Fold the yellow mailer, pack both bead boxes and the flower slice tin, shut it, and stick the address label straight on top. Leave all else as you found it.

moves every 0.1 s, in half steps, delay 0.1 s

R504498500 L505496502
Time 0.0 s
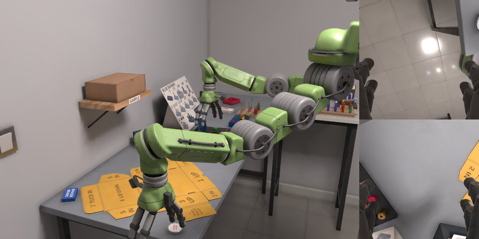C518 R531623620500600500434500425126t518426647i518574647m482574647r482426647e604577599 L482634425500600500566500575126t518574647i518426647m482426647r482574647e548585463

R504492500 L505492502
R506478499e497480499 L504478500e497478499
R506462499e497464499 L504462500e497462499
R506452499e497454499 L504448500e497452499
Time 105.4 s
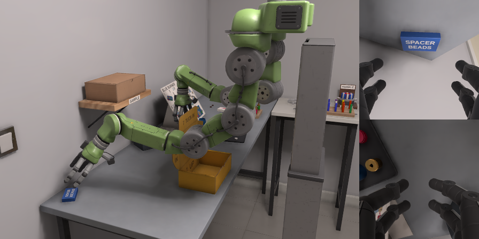C518 R501636658500600500439500421028t519478646i518522646m482522647r482478647e559591610 L397643524434574490515500401105t518561647i518440647m482440647r482561647e512604507

hold
L499498498
L501498497
hold
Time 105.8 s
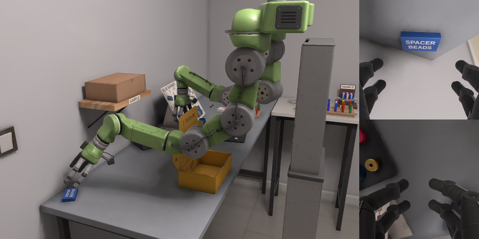C518 R501637658500600500439500421028t519478646i518522646m482522647r482478647e559591610 L396643524434574490515500401105t518561647i518440647m482440647r482561647e511604507

hold
hold
L489526496t500495500i500504500m500505500r500497500
L476554492
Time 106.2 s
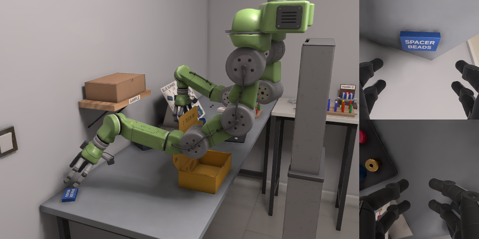C518 R501636658500600500439500421028t519478646i518522646m482522647r482478647e559591610 L396643524434574490515500401105t518561647i518440647m482440647r482561647e511604507

L474558493i500504500r500497500
L479546495t500501500i500501500m500501500r500501500
L484540495t500498501i500506501m500506501r500495501
L488536495t500501500i500501500m500501500r500499500
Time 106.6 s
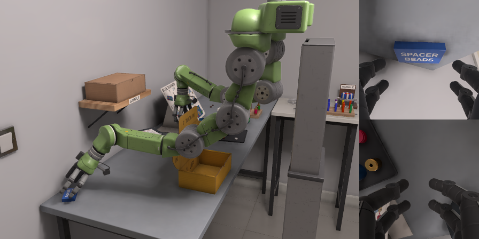C518 R501637658500600500439500421028t519478646i518522646m482522647r482478647e559591610 L391655523434574490515500401098t518557647i518443647m482444647r482558647e506604508

L496520497t500499500i500503500m500503500r500498500
L500504500t500495500i500507500m500507500r500493500
Lt500500499i500500499m500499500r500501500
Lt500500499i500497499m500496499r500501499
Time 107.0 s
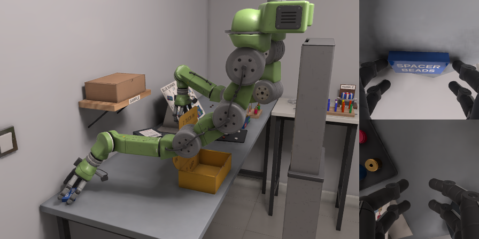C518 R501636658500600500439500421028t519478646i518522646m482522647r482478647e559591610 L389659523434574490515500401089t518554647i518449647m482450647r482553647e505604508

hold
Li500497500m500497500
hold
L504496498
hold
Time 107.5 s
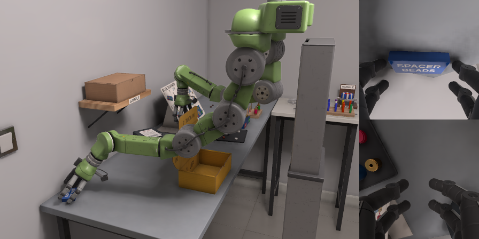C518 R501637658500600500439500421028t519478646i518522646m482522647r482478647e559591610 L389659523434574490515500401095t518555646i518444646m482444647r482556646e505604508

hold
L502500499
hold
Lt500493500i500506500m500505500r500494500
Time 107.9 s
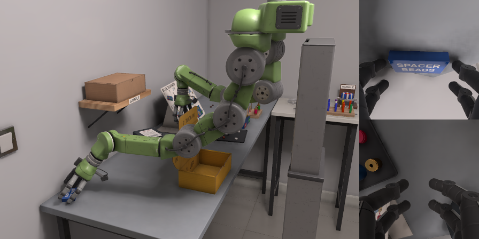C518 R501636658500600500439500421028t519478646i518522646m482522647r482478647e559591610 L389659523434574490515500401095t518555646i518444646m482444647r482556646e505604508

Lt500488500i500512500m500510500r500488500
Lt500488500i500512500m500511500r500487500
Li500505500m500511500r500495500
Lt500508500m500505500r500495500
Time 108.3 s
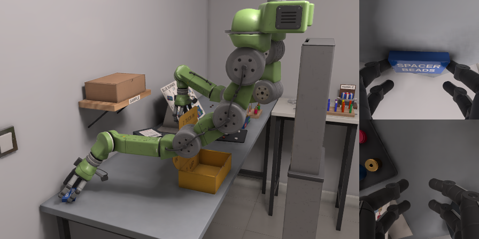C518 R501636658500600500439500421028t519478646i518522646m482522647r482478647e559591610 L389659523434574490515500401075t518545646i518453646m482455647r482544646e505604508

Lt500507500m500500499r500499500
Lt500502500i500507500m500504500r500493500
Lt500493500i500512499m500510499r500489499
Lt500496500i500502500m500502500r500498500
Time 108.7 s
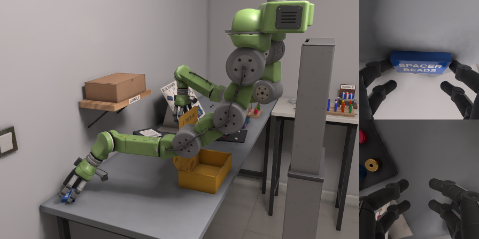C518 R501636658500600500439500421028t519478646i518522646m482522647r482478647e559591610 L389659523434574490515500401075t518549646i518458646m482460646r482539646e505604508

Li500502500m500501500r500499500
Lt500494500i500507500m500503500r500496500
Lt500493500i500511499m500507499r500493499
Lt500492500i500512499m500508499r500492499
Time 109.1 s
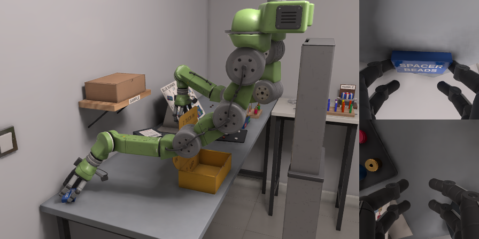C518 R501636658500600500439500421028t519478646i518522646m482522647r482478647e559591610 L389659523434574490515500401074t518547646i518458646m482465646r482534646e505604508

Lt500491500i500512499m500506499r500494499
hold
Lt500492500i500510499m500501500r500499500
Lt500494500i500509500m500499501r500502501
L504488500t500495500i500506500m500496501r500504501
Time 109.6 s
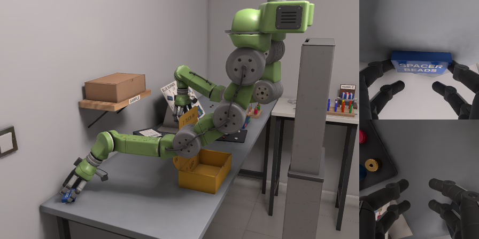C518 R501636658500600500439500421028t519478646i518522646m482522647r482478647e559591610 L389659523434574490515500401073t518547647i518458646m482470645r482529645e505604508

L509468500t500496500i500505500m500495501r500505501
L516452501t500497500
L523442502t500495500i500507500m500499500r500501500
L523454502t500493500i500512499m500504499r500496499
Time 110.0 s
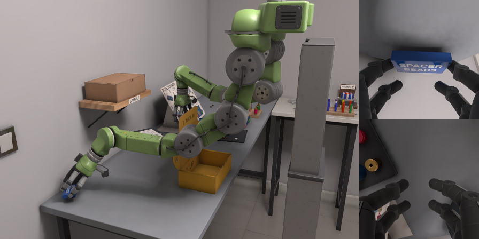C518 R501637658500600500439500421028t519478646i518522646m482522647r482478647e559591610 L391652523434574490515500401074t518547647i518457647m482465646r482533646e508604507

L513476500t500492500m500505499r500495499
Li500513499
Li500511499
Lt500494500i500510499m500499500r500501500
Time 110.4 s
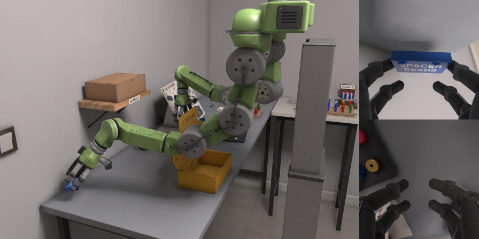C518 R501636658500600500439500421028t519478646i518522646m482522647r482478647e559591610 L394647523434574490515500401073t518547647i518458647m482470645r482529645e509604507

Lt500495500i500508500m500497501r500503501
L507496496501502497500t500496500i500506500m500495501r500505501
L532480480503508487500t500497500i500505500
L561466461505516478500t500496500i500507499m500498500r500502500
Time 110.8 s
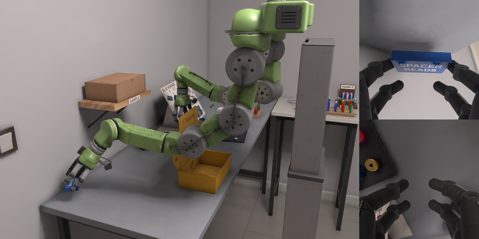C518 R501637658500600500439500421028t519478646i518522646m482522647r482478647e559591610 L395647523435576491514500401074t518547647i518457647m482467646r482532646e511604506

L581464465503518479500t500493500i500511499m500503500r500497500
L592470474500518482500t500492500i500513499m500505499r500495499
L596474477498516483500
L588476479496514484500i500511499
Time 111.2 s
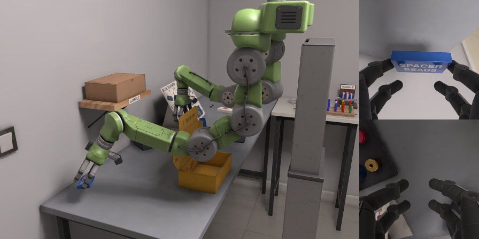C518 R501636658500600500439500421028t519478646i518522646m482522647r482478647e559591610 L413640516446584500501500400073t518547647i518458647m482469646r482530646e522605501

L556484486496510488500t500494500i500509499m500499500r500501500
Lt500495500i500507500m500497501r500503501
Lt500496500i500506500m500495501r500505501
Li500505500
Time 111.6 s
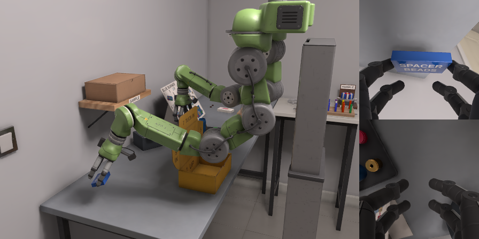C518 R501636658500600500439500421028t519478646i518522646m482522647r482478647e558591610 L422638514451587501495499400073t518547647i518457647m482468646r482531646e525605500

Li500507499m500498500r500502500
Lt500494500i500511499m500503500r500497500
L506498499t500493500i500513499m500505499r500495499
Lt500492500
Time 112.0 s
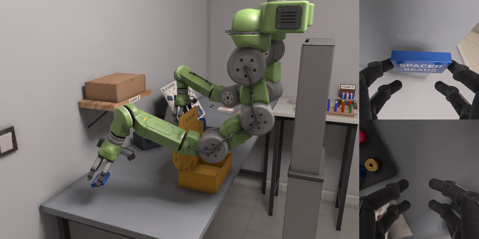C518 R501636658500600500439500421028t519478646i518522646m482522647r482478647e559591610 L422638514451587501495499400073t518547647i518457647m482467646r482532646e525605500

Li500511499
Lt500494500i500509499m500499500r500501500
Lt500495500i500507500m500496501r500504501
Lt500496500i500506500m500495501r500505501
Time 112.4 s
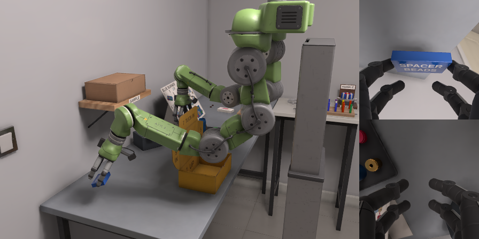C518 R501637658500600500439500421028t519478646i518522646m482522647r482478647e559591610 L422638514452587501495499400073t518547647i518458647m482469646r482530646e526605500

Lt500497500i500505500m500495501r500505501 B497500500
Lt500496500i500507499m500499500r500501500 B488501500
Lt500493500i500512499m500504499r500497499 B476502500
Lt500492500i500513499m500505499r500495499 B464502500
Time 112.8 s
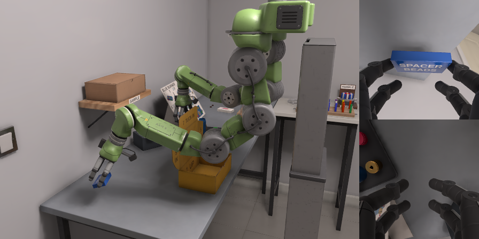C518 R504637657501600499439500421028t519478646i518522646m482522647r482478647e563591608 L425639512452588501495498400073t518547647i518457647m482466646r482533646e530605497

B453503500
Li500511499 B444504500
Lt500494500i500510499m500499500r500501500 B439504499
Lt500495500i500508499m500497500r500503500 B437504499
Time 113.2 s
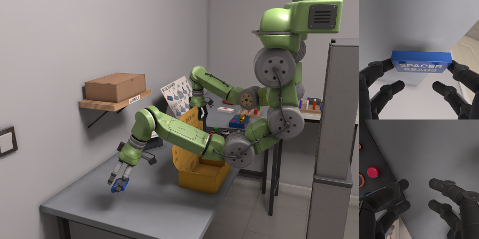C518 R526636645500600500439500421028t519478646i518522646m482522647r482478647e584591597 L448638501451587501495499400073t518547647i518458647m482470646r482529646e551605487

Lt500496500i500506500m500496501r500504501 B437504500
Lr500504501 B439504500
Lt500495500i500508499m500499500r500501500 B445504500
Lt500493499i500512498m500503499r500496499 B452504500
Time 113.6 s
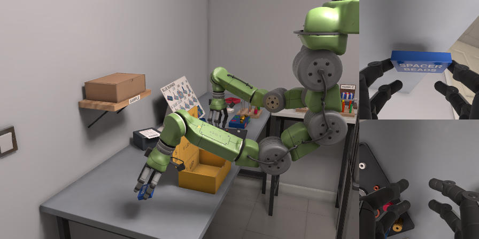C518 R550636633500600500439500421028t519478646i518522646m482522647r482478647e607591586 L471638489451587501495499400074t518547647i518457647m482466646r482533646e574605475

Lt500492500i500513499m500504499 B461503500
Li500512499 B473502500
Lt500493500i500510499m500501500r500499500 B486501500
Lt500494500i500508499m500498500r500502500
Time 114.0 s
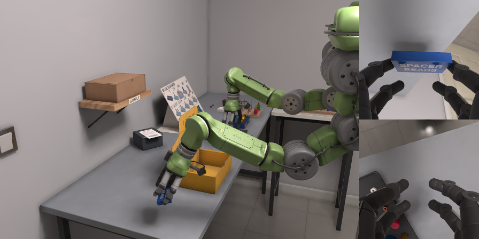C518 R562636627500600500439500421028t519478646i518522646m482522647r482478647e618591580 L483637482451587501495499400073t518547647i518458647m482470646r482529645e585605469

Lt500495500i500507500m500497501r500504501
Lt500496500i500506500m500496501r500505501
Lr500503501
Lt500495500i500510499m500501500r500499500
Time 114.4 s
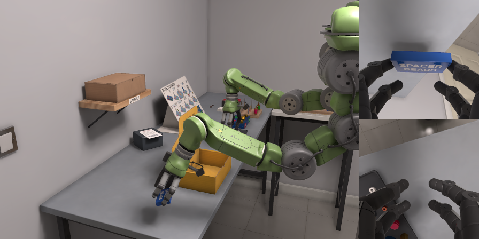C518 R559637628501600499439500421028t519478646i518522646m482522647r482478647e618591580 L481638484452588501495498400074t518547647i518457647m482466646r482533646e585605469

Lt500493500i500512499m500504499r500496499
Lt500492500i500513499r500495499
Li500512499
L498502501t500493500i500510499m500501500r500499500
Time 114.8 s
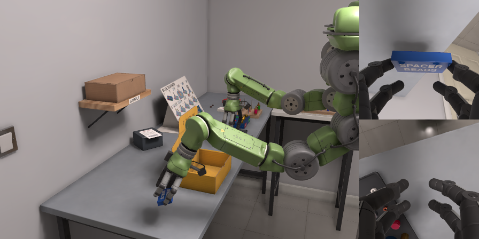C518 R561636628500600500439500421028t519478646i518522646m482522647r482478647e618591580 L482638483451587501495499400073t518547647i518458647m482470646r482529646e585605469

Lt500495500i500508500m500498501r500502501
L519494515501504502500t500496500i500507500m500496501r500504501
L550486542503510505500i500506500m500495501r500505501
L566482566504512509500t500497500i500505499m500496500
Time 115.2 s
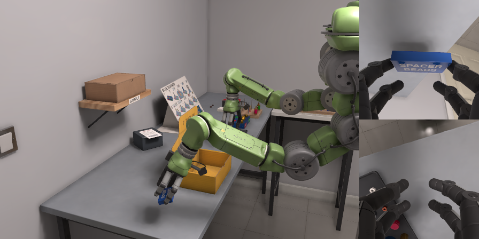C518 R560637628501600500439500421028t519478646i518522646m482522647r482478647e618591580 L486637488450587503492499400073t518547647i518457647m482467647r482532646e590606469

L566482579504514509500t500496500i500507499m500499500r500501500
L560484584504514509500t500493500i500512499m500504499r500496499
L552484586504514509500i500513499m500506499r500495499
L545484587504514507500t500492500
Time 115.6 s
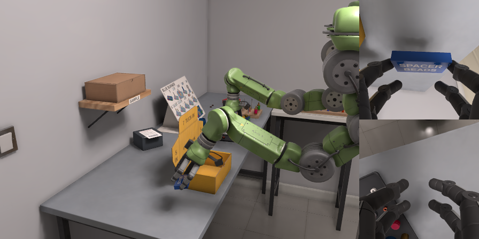C518 R561636628500600500439500421028t519478646i518522646m482522647r482478647e618591580 L499633506445583511482501402073t518547647i518458647m482468646r482531646e600607469

L544484590504516507500i500511499m500502500
L545488591504516509500t500494500i500509499m500498500r500501500
L543492590504514509500t500495500i500507500m500496501r500503501
R504498498 L539498592504514507500t500496500i500506500m500495501r500505501
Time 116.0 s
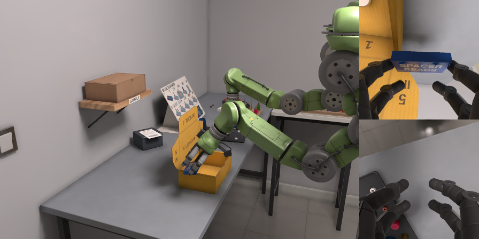C518 R560636628500600500439500421028t519478646i518522646m482522647r482478647e618591580 L508631526441579519471501404073t518547647i518458647m482469646r482530646e602607469

L531506594504514507500t500497500i500505500
L522518594502514508500t500496500i500507500r500502500
L513530594501512506500t500494500i500511499m500503499r500497499
L509528572501510506500t500492500i500513499m500505499r500495499
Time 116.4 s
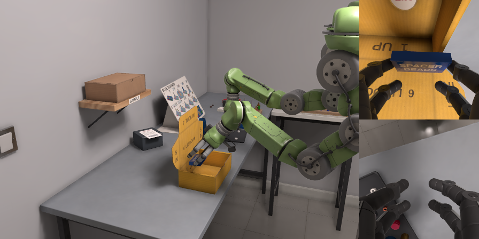C518 R560637628500600500439500421028t519478646i518522646m482522647r482478647e618591580 L513635547439575525462500407073t518547647i518457647m482466647r482533646e600608475

L504514531
L502502504i500511499
Lt500494500i500510499m500499500r500501500
Lt500495500i500508499m500497500r500503500
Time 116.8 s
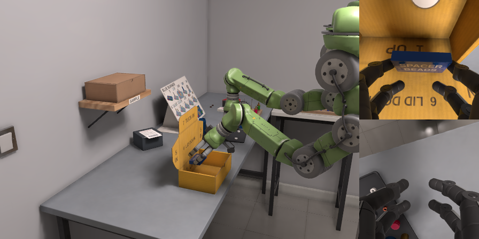C518 R561637628500600500439500421028t519478646i518522646m482522647r482478647e618591580 L513636551438574526460500408073t518547647i518458647m482470646r482529646e599609476

Lt500496500i500506500m500496501r500504501
Lm500496501r500504501
L498500496i500507499m500499500r500501500
L498500496t500494500i500511499m500503499r500497499
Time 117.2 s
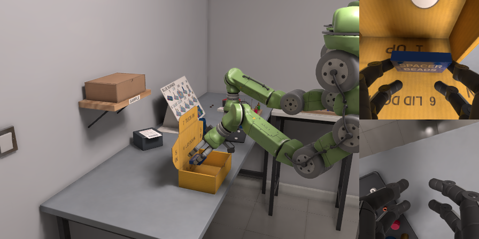C518 R560637628500600500439500421028t519478646i518522646m482522647r482478647e618591580 L513636551439574527460500408074t518547647i518457647m482466647r482533647e599609476

Lt500493500i500513499m500505499r500496499
Lt500492500
Li500511499m500502500
L501502497t500494500i500509499m500498500r500501500
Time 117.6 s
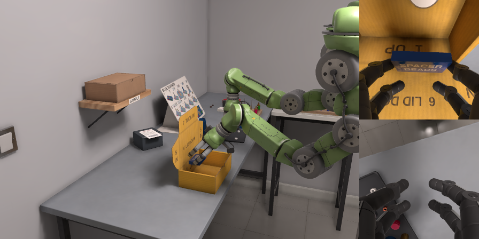C518 R561637628500600500439500421028t519478646i518522646m482522647r482478647e618591580 L513637551439574527460500408073t518547647i518458647m482470646r482529646e599609476

L502526499t500495500i500507500m500496501r500503501
L502552499t500496500i500506500m500495501r500504501
L501566497
L501566497t500495500i500508499m500499500r500501500
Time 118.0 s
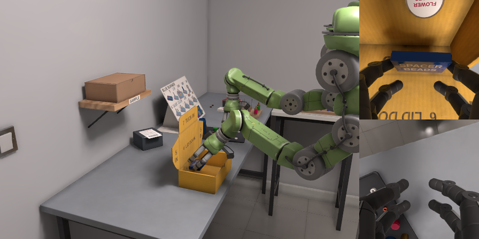C518 R560637628500600500439500421028t519478646i518522646m482522647r482478647e618591580 L513646551439574526460500408074t518547647i518457647m482466647r482533647e600610475

L503558496t500493500i500512499m500504499r500497499
L504546498i500513499m500505499r500496499
L502532499t500492500r500496499
L504522498t500493500i500511499r500498500
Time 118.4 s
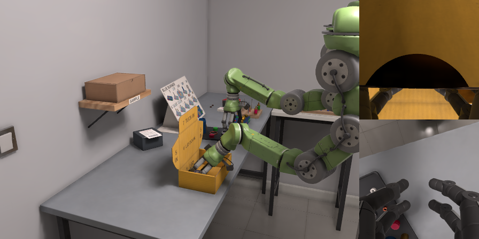C518 R560637628500600500439500421028t519478646i518522646m482522647r482478647e618591580 L513657551439574526460500408073t518547647i518458647m482470646r482530646e600612474

L501510497t500494500i500509499m500499500r500501500
Lt500495500i500508500m500497501r500503501
Lt500496500i500506500m500495501r500504501
Lr500504501
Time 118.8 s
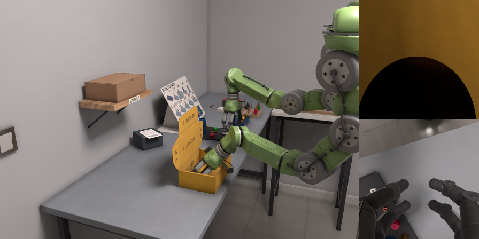C518 R561637628500600500439500421028t519478646i518522646m482522647r482478647e618591580 L513658551438574527460500408073t518547647i518457647m482468646r482531646e600612474

Lt500497500i500504500m500498500r500502500
Lt500499500i500502500m500501500r500499500
Lt500501500i500499500
Lt500501500m500501500r500499500
Lt500502500i500498500m500499500r500501500
L502500499t500503500i500498500m500498500r500503500
Lt500505500i500494500m500493500r500508500
Lt500510500i500487500m500482500r500519500
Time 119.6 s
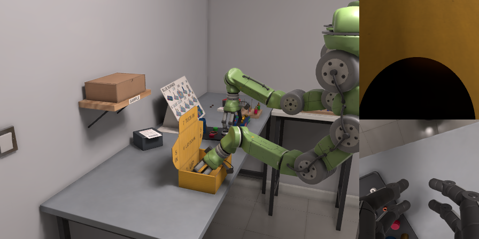C518 R560637628500600500439500421028t519478646i518522646m482522647r482478647e618591580 L513658551439574527460500408079t518550647i518455647m482466647r482534646e600613474

Lt500507500i500485499m500481500r500519500
Lt500503500i500487499m500486500
Lt500498500i500492499
Lt500496500i500499500
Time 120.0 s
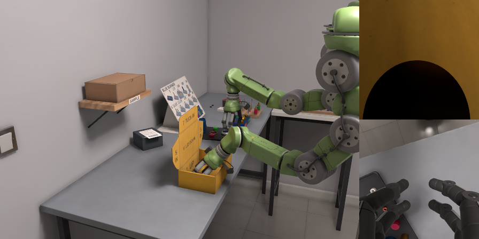C518 R560637628500600500439500421028t519478646i518522646m482522647r482478647e618591580 L513658551439574527460500408101t518557647i518440646m482447647r482552647e600613474

Li500505500
Li500507500
hold
hold
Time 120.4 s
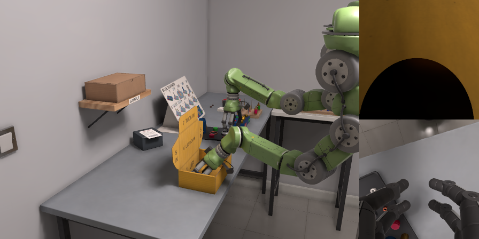C518 R561637628500600500439500421028t519478646i518522646m482522647r482478647e618591580 L513658551439574527460500408094t518554647i518444646m482446647r482553647e600613474

R513488518501498506500t500494500i500506500m500506500r500494500 L501460497
R527476536501496511500t500489500i500511500m500511500r500488500 L501422497
R533470544502496513500t500484500i500516500m500516500r500484500 L502404499
R531474540504496512500t500483500i500518500m500518500r500482500 L505404497503500501500
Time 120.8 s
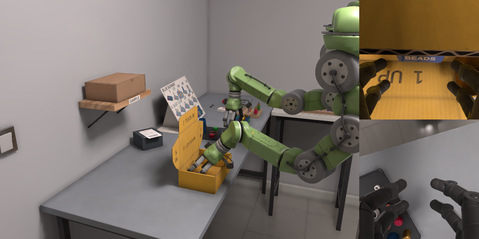C518 R564633633495600500440497420043t519470647i518529646m482529647r482471647e621591582 L513648551438574527460500408092t518554647i518445646m482446647r482553647e600610475

R519484524t500485500i500516500m500516500r500485500 L513400496508500503500
R506492508501500502500t500491500 L519396493516500505500
Ri500505500 L516392492523500506500
L511388495526502507500e508494489
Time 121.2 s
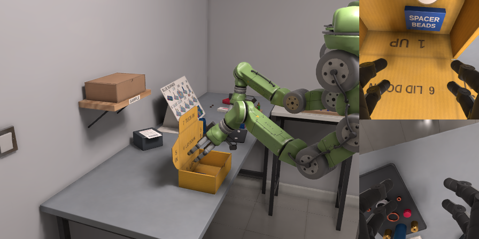C518 R567631638491600501441495419077t519454647i518546646m482546647r482454647e622591583 L516626550437570533460507409092t518554647i518446646m482446647r482553647e602607472

L505386497527502509500e503494496
L503386501527502509500e496492502
L502386504527502509500e494488505
L499388503527502509500e489488510
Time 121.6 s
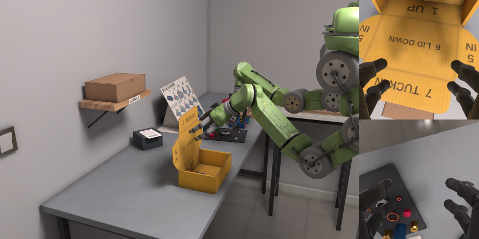C518 R567631638491600501441496419078t519453647i518547647m482547647r482454647e622591583 L517601551433558547457522412092t518554647i518446646m482446647r482553647e601605472

L496388502528504511500e484488512
L495386503528504511500
L486388507527504509500
L478398511524506508500
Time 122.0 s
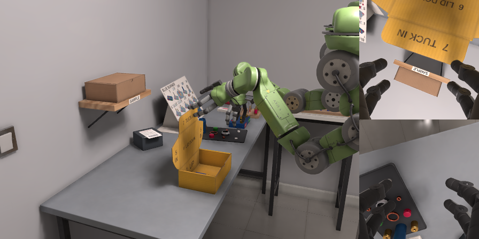C518 R567631638491600501441496419078t519453647i518547647m482547647r482454647e622591583 L516576552431542559453536419092t518554647i518446646m482446647r482553647e597602476

L486438507516504505500
L496478502
hold
hold
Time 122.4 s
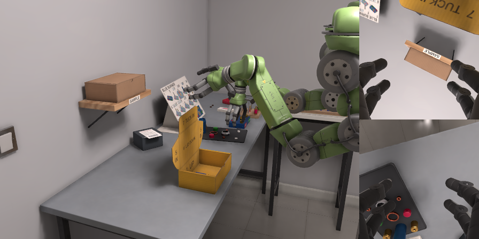C518 R566631638491600501441496419078t519453647i518547647m482547647r482454647e622591583 L513565554432535564450542424092t518554647i518446646m482446647r482553647e594600478

R503498496
hold
hold
L503500496
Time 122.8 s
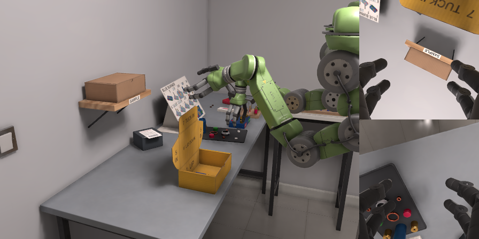C518 R567631638491600501441496419078t519453647i518547647m482547647r482454647e622591583 L513565554431535564450542424092t518554647i518446646m482446647r482553647e594600478

L503500496
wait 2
B501498500
B503493500
B507486500
B512479500
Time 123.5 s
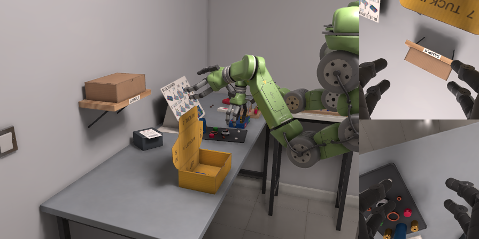C518 R567630639491600501441496419078t519453647i518547647m482547647r482454647e622591586 L513565555431534564450543424092t518554647i518446646m482446647r482553647e594600481

B516471500
B519464501
B522458501
B525453500
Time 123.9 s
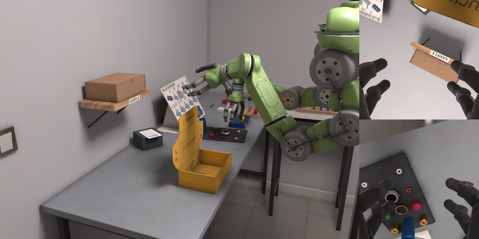C518 R565631654491600501441496419078t519453647i518547647m482547647r482454647e620591603 L511565570431535564451542424092t518554647i518446646m482446647r482553647e592600498

B527449500
B529445501
B531442501
B532440500
